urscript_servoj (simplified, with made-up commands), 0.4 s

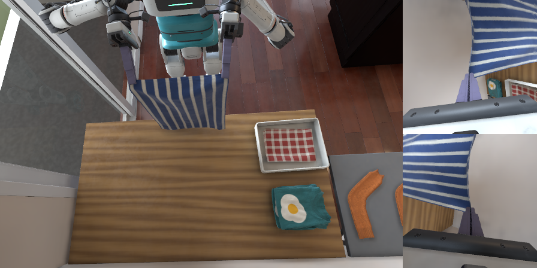R joints 105 49 -71 126 54 -84 -19, 544 -155 1279, 91 12 -40, 40 0 92, 2. L joints 75 32 -35 125 38 -104 -40, 549 152 1280, 91 -13 -40, -40 0 -91, 2. Torso joints 397. Base. Camera 942 101 1899, -30 -5 -95, 4 100 -7
right: servoj([1.8321, 0.8609, -1.2411, 2.2069, 0.9360, -1.4741, -0.3285])
right: rq_move(251)
left: servoj([1.3119, 0.5541, -0.6181, 2.1861, 0.6666, -1.8231, -0.6938])
left: rq_move(251)
set_torso([0.397])
set_base([0.000, 0.000, 0.0000])

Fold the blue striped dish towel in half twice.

right: servoj([1.8323, 0.8609, -1.2407, 2.2068, 0.9370, -1.4745, -0.3289])
right: rq_move(248)
left: servoj([1.3128, 0.5536, -0.6182, 2.1857, 0.6674, -1.8240, -0.6933])
left: rq_move(249)
